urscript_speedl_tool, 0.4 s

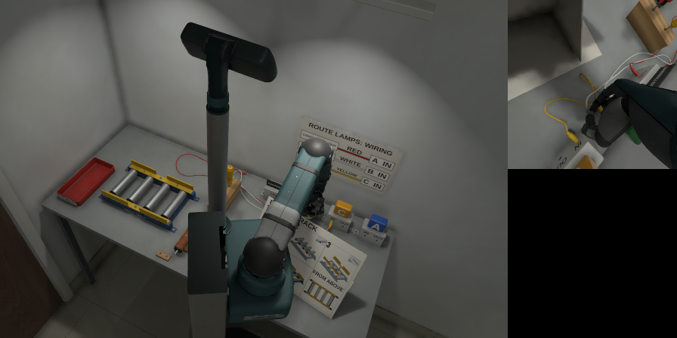R 365 1360 1006, 57 80 -19, -76 60 25, 0, tips 18 35 107, 19 56 108, 7 45 63. Base. Camera 1473, 5 73 68, 100 -7 0

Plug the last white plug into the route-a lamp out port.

speedl(in_tool([0.013, -0.076, 0.075, 0.01, 0.01, 0.05]), a=5)
rq_move(255)
set_thumb([0.000, 0.000, 0.000])
set_index([0.000, 0.000, 0.000])
set_middle([0.000, 0.000, 0.000])
set_base([0.000, 0.000, 0.000])
